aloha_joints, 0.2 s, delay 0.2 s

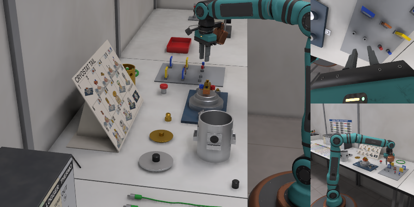R joints 59 4 99 0 78 100, 383 -543 104, 0 1 -100, 35 -94 -1, 30. Camera 953 1374 827, -16 -89 -44, -99 17 1
[1.037, 0.067, 1.723, 0.003, 1.355, 1.746, 0.27]

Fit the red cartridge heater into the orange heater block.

[1.117, 0.167, 1.627, 0.001, 1.341, 1.849, 0.27]
